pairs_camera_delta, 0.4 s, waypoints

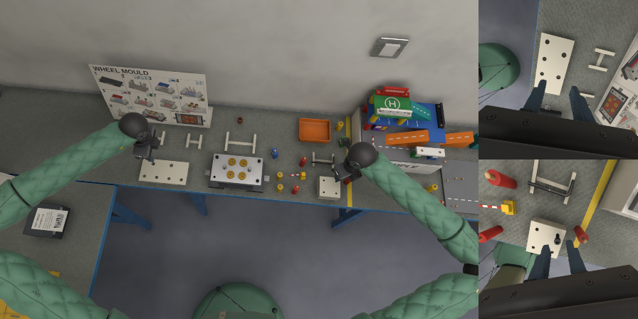R 380 62 1188, 0 36 93, 91 -38 15, 28. L -316 -25 1158, 0 35 94, 10 -93 35, 42. Base. Camera 1248, 0 -35 -94

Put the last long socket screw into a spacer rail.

R: position x=-2 y=+10 z=+28 rotation rx=+0.0 ry=+0.1 rz=+0.1 | L: position x=+0 y=+0 z=+0 rotation rx=+0.0 ry=+0.1 rz=+0.0 | base forward=+0 left=+0 turn_left=+0.0
